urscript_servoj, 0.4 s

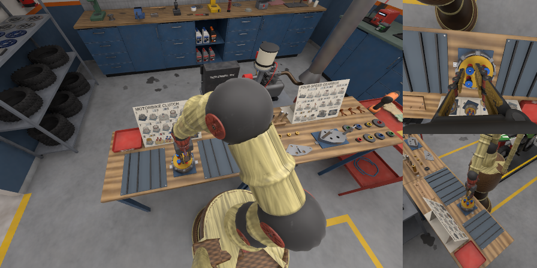R joints -26 1 40 109 0 30 20, 419 196 128, 0 0 -100, -11 99 0, 27. Torso joints 321. Base. Camera 46 180 926, 55 -11 -83, -20 -98 0
servoj([-0.4623, 0.0246, 0.6904, 1.8951, 0.0069, 0.5222, 0.3431])
rq_move(202)
set_torso([0.321])
set_base([0.000, 0.000, 0.0000])

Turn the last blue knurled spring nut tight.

servoj([-0.4621, 0.0264, 0.6906, 1.8912, 0.0080, 0.5253, -0.6009])
